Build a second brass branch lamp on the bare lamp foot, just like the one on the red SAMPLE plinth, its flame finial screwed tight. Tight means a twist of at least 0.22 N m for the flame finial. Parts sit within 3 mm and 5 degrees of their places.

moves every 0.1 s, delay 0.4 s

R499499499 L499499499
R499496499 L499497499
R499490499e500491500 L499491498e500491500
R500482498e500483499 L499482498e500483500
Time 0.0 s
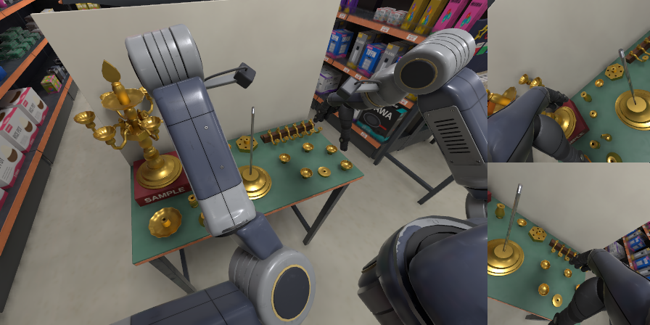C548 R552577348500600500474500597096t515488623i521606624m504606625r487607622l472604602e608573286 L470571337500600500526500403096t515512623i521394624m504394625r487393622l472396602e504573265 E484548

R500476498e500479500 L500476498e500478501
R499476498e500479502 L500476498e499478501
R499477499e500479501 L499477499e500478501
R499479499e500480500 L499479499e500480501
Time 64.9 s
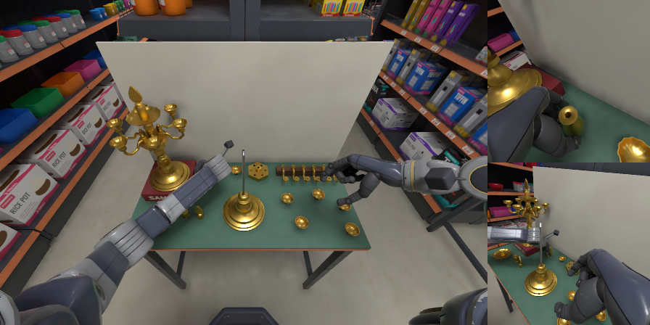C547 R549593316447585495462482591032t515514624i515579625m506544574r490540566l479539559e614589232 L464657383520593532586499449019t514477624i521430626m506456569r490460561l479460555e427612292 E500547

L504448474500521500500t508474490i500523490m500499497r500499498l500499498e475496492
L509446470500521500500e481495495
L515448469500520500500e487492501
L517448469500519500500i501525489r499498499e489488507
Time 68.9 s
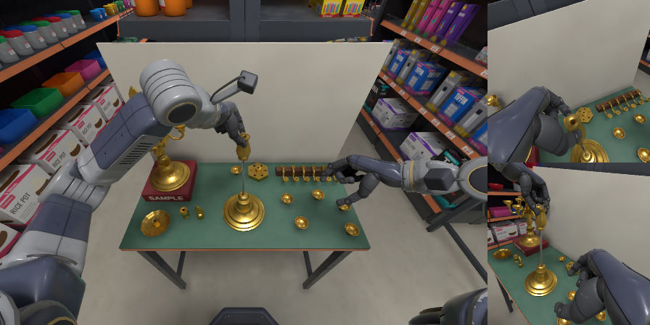C547 R549593317447585495462482591032t515514624i515579625m506544574r490540566l479539559e614590232 L495578344539592502498503400008t520471623i519439624m506455563r490457556l478459551e411579308 E500547

L499548500e495529476
L499544500e496526477
L499539500e498522479
L500530500e499515485
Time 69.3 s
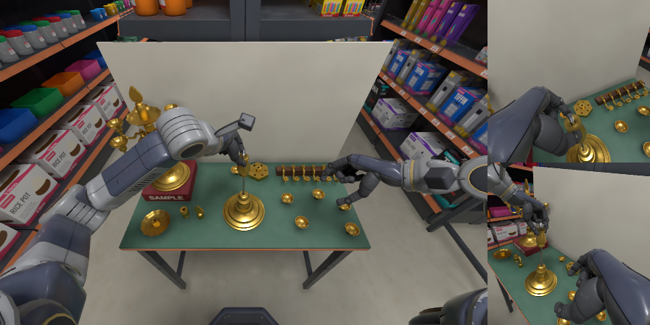C547 R549593317447585495462482591032t515514624i515579625m506544574r490540566l479539559e614589233 L495597344539592502498503400008t520471624i519440624m506455563r490457556l478459551e408592300 E500547

L500519500e499509490
L499509500e500504495
Le500501499
hold
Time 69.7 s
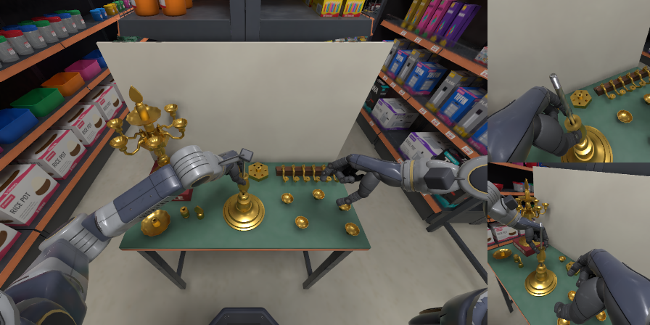C547 R549593317447585495462482591032t515514624i515579625m506544574r490540566l479539559e614589233 L494617344539592502498503400008t519471624i520440624m506455563r490457556l478459551e406604290 E500547

hold
L500503500t502476492i500521491
Lt502481494i499513495m500501503
Lt500498501i498495502m499502521r500500501
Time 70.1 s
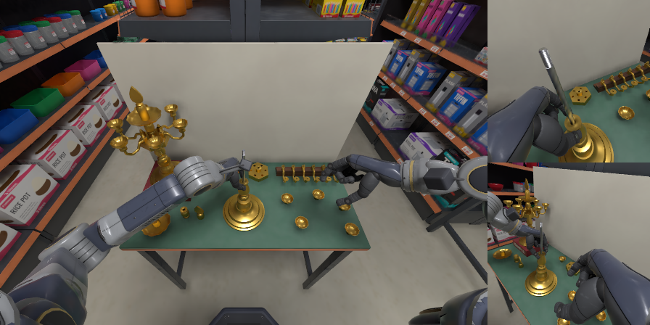C547 R549593317447585495462482591032t515514624i515579625m506544574r490540566l479539559e614590233 L494622344540592503498504400008t520471624i520440624m506455563r490457556l478459551e406606287 E500547

Lt497519503i499469503m498485549r501502503l500500501
Lt496535501i503462502m499453556r500501505l501501503
Lt496533499i504470499m501444539r500502508l501502505
Li503483497m502453514r500501506l501503505
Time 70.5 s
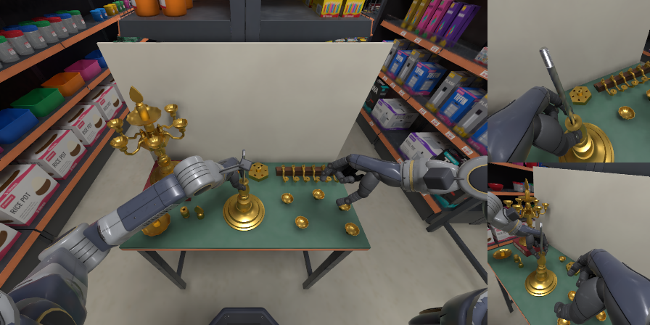C547 R549593317447585495462482591032t515514624i515579625m506544574r490540566l479539559e615590233 L495622344540592503498504400008t520471624i521440625m506456565r490457556l478459551e406606287 E500547

Lt499511497i502490497m501477502r500499503l500501505
Li501493498m500489500r500500502
Ll500500502
hold
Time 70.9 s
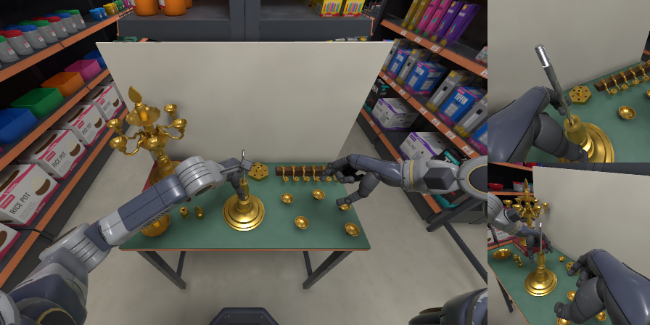C547 R549593317447585494462482591032t515514624i515579625m506544574r490540566l479539559e614589232 L494622344539592502498503400082t516504625i523403627m506411625r490459563l479460555e406606287 E500547

hold
hold
hold
hold
hold
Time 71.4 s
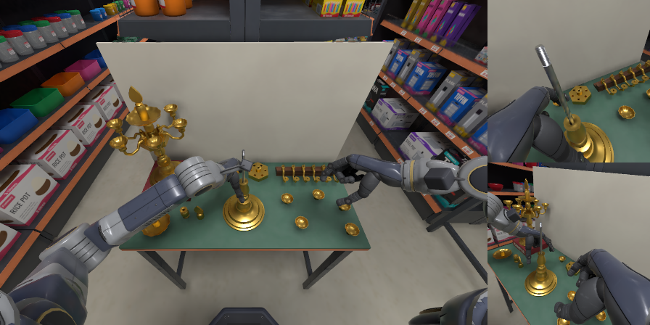C547 R549593317447585495462482591032t515514624i515579625m506544574r490540566l479539559e614590232 L495622344539592502498503400096t515512623i524394624m506394626r490460566l478461559e406606287 E500547

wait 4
Lt500489501i500509501m500505500
Lt500483501i500515501m500511500
Lt500485501i500514501m500512500
Lt500487500i500512500m500512500
Lt500493500i500505500m500512500
Li500504500m500506500
Li500503500m500505500
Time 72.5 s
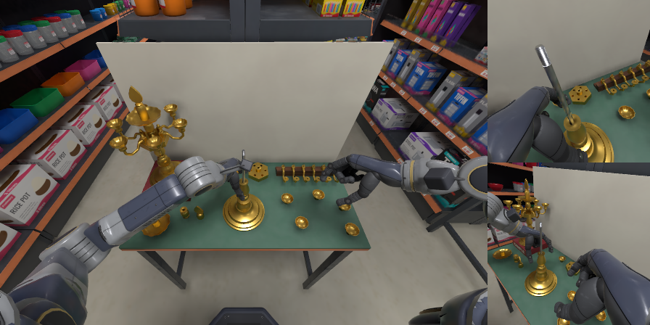C547 R549593317447585495462482591032t515514624i515579625m506544574r490540566l479539559e614590232 L495622344539592502498503400080t515499624i524406625m506402625r490460566l478461559e406606287 E500547

Lt500496500i500501500m500500499
Lt500499500m500501500
Lt500498500i500501500m500501500
Lt500501500m500502500
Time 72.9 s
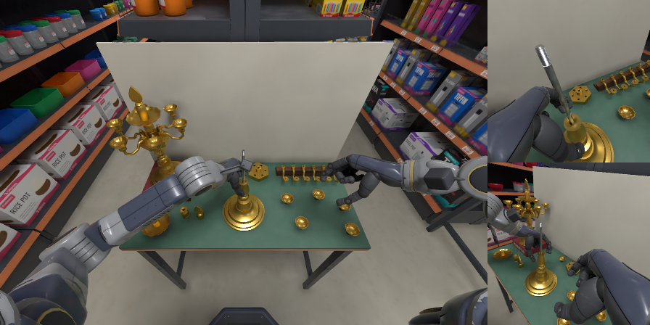C547 R549593317447585495462482591032t515514624i515579625m506544574r490540566l479539559e614590232 L495622344539592502498503400061t515490624i524415626m506414626r490460566l478461559e406606287 E500547

hold
L496499499
L488497500t500501500
L481495500
L476493500
L476493503500501501500e485493494
L483494508499502503500
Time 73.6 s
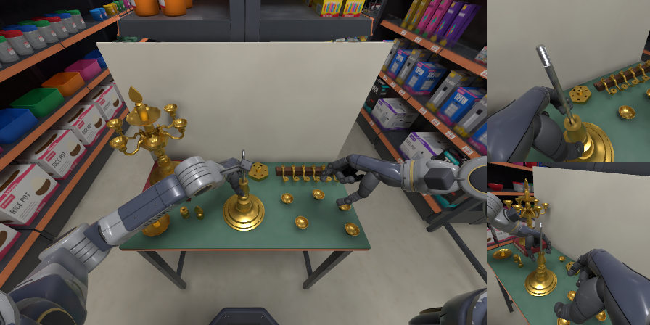C547 R549593317447585495462482591032t515514624i515579625m506544574r490540566l479539559e614590232 L494622344539592502498503400058t515489624i524416626m506416625r490460566l478461559e406606287 E500547

L492496515497502506500
L504498527496504509500
L512499538495505511500
L515502545494505513500e529465544
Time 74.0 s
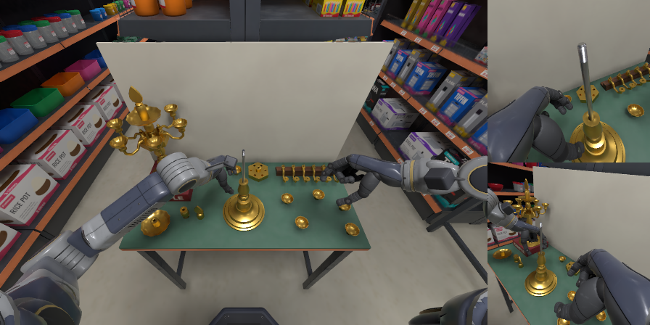C547 R549593317447585495462482591032t515514624i515579625m506544574r490540566l479539559e614589232 L485620345539592502498503400058t515489624i524416626m506416625r490460566l478461559e400605283 E500547

L514507546496505513500e533468538
L510515539500506511500e529481525
L505524532503506509500e522493514
L500532534506507508500
